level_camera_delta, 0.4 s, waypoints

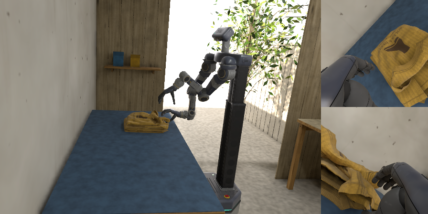R 81 646 2128, -80 59 -10, -58 -81 -8, 58, tips 15 11 124, 21 84 125, 4 84 125, -12 84 122, -28 85 110. L 81 451 1905, 0 100 0, 100 0 -8, 96, tips 15 8 124, 21 -102 125, 4 -102 126, -13 -103 122, -28 -102 104. Base. Camera 1494, 2 25 97, 100 -7 0

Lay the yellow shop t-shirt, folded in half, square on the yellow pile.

R501497501500500500487t500506500i500492500m500492500r500492500l500494500 L500500500500500500501t500500500i500501500m500500500r500500500l500500500 B500500500
